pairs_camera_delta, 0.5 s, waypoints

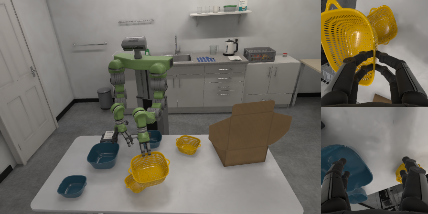R -277 258 1539, 9 96 28, 88 6 -47, 126, tips 18 -74 147, 18 74 147, -18 74 147, -18 -74 147. L -90 293 1312, 13 97 22, -23 -19 96, 0, tips 18 5 145, 18 -7 146, -18 -7 146, -18 5 145. Base. Camera 1102, -6 -88 -47

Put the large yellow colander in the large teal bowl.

R: position x=+0 y=+0 z=+0 rotation rx=-0.1 ry=+0.0 rz=+0.0 | L: position x=-49 y=-7 z=+22 rotation rx=+2.2 ry=+28.6 rz=+15.3 thumb thumb_x=+0 thumb_y=-22 thumb_z=-14 index index_x=+0 index_y=+33 index_z=-22 middle middle_x=+0 middle_y=+32 middle_z=-21 ring ring_x=+0 ring_y=-30 ring_z=-19 | base forward=+0 left=+0 turn_left=+0.0
